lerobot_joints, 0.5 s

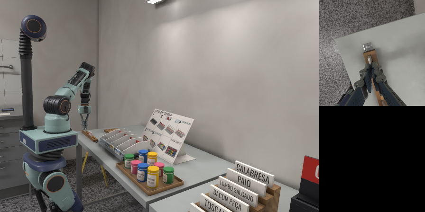R joints -25 50 32 87 -31 52 -10, 418 406 915, 0 0 -100, 98 -21 0, 4. Torso joints 406. Base. Camera -477 -1231 1382, 74 66 -14, 67 -74 5
{"j1.pos": -25.4, "j2.pos": 50.4, "j3.pos": 31.9, "j4.pos": 86.7, "j5.pos": -31.0, "j6.pos": 52.2, "j7.pos": -10.5, "grip.pos": 3, "t1.pos": 406.0, "forward.pos": 0.0, "left.pos": 0.0, "turn_left.pos": 0.0}

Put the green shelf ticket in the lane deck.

{"j1.pos": -20.3, "j2.pos": 42.4, "j3.pos": 34.2, "j4.pos": 93.3, "j5.pos": -28.2, "j6.pos": 53.4, "j7.pos": -13.1, "grip.pos": 0, "t1.pos": 406.0, "forward.pos": 0.0, "left.pos": -0.2, "turn_left.pos": 0.0}
